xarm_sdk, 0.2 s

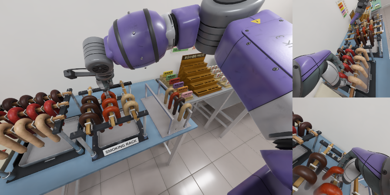R 568 5 1036, 2 0 -100, 100 2 2, 17, tips 15 31 124, 24 63 125, 6 63 125, -10 42 56. L 508 404 1118, 0 0 -100, -71 71 0, 30, tips 15 -24 125, 24 -69 125, 6 -69 125, -10 -40 66. Base. Camera 169 -31 1312, 71 -28 -64, -37 -93 0
right.set_servo_cartesian([568.3, 4.6, 1036.0, 178.8, -0.2, 91.2])
right.set_gripper_position(153)
right.move_thumb(14.8, 30.6, 123.8)
right.move_index(24.1, 63.2, 124.9)
right.move_middle(6.5, 62.6, 125.2)
right.move_ring(-9.9, 42.3, 55.8)
left.set_servo_cartesian([507.6, 403.5, 1118.2, 179.9, -0.1, -135.0])
left.set_gripper_position(266)
left.move_thumb(14.7, -24.2, 124.6)
left.move_index(23.9, -69.3, 125.2)
left.move_middle(6.3, -69.2, 125.3)
left.move_ring(-9.9, -40.0, 65.6)
base.move(0.0, 0.0, 0.0)

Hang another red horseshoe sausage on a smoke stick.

right.set_servo_cartesian([568.4, 4.5, 1036.7, 178.8, -0.2, 91.2])
right.set_gripper_position(145)
right.move_thumb(14.3, 30.0, 123.8)
right.move_ring(-9.8, 41.9, 56.5)
left.set_servo_cartesian([507.6, 403.8, 1118.0, 179.9, -0.1, -135.0])
left.move_thumb(14.7, -24.3, 124.6)
left.move_index(23.8, -68.8, 125.3)
left.move_middle(6.3, -68.9, 125.3)
left.move_ring(-9.9, -40.0, 65.7)
base.move(0.1, 0.0, 0.0)
